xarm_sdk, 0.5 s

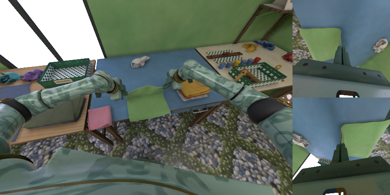R 571 -41 898, 19 46 -87, -86 -35 -37, 2. L 480 193 899, 44 -22 -87, 88 28 37, 2. Base. Head 9 54. Camera 136 11 1370, 58 9 -81, 15 -99 0
right.set_servo_cartesian([571.2, -41.0, 898.4, -156.8, 19.3, -59.8])
right.set_gripper_position(19)
left.set_servo_cartesian([479.9, 192.7, 899.4, 156.8, 18.5, 100.1])
left.set_gripper_position(12)
base.move(0.0, 0.0, 0.0)
head.move(8.7, 54.4)

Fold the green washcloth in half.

right.set_servo_cartesian([519.4, -59.2, 877.4, -150.5, 14.2, -49.7])
right.set_gripper_position(0)
left.set_servo_cartesian([424.7, 172.4, 878.1, 151.0, 13.2, 90.0])
left.set_gripper_position(0)
base.move(-0.1, 0.2, 0.0)
